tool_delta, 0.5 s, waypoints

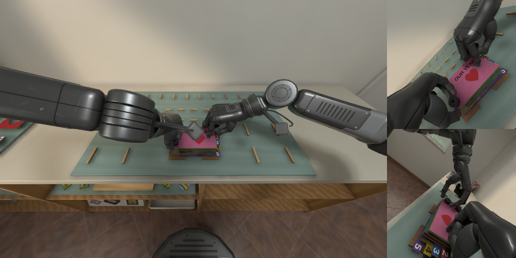R 57 343 273, -35 94 0, -94 -35 0, 0, tips 21 44 80, 17 51 125, 6 43 74, -10 40 66, -22 39 60. L -62 335 243, 0 100 0, -24 0 -97, 31, tips 16 -23 124, 24 -69 125, 7 -68 125, -10 -40 66, -22 -39 59. Base. Head 0 36. Camera 418, 0 75 66, 100 0 0

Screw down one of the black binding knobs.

R500498504501500500500t500500500i499503500m500500501r500500500l500500500 L500498500500500387501t500500500i500500500m500498500r500500500l501500500 B500500500 E500498
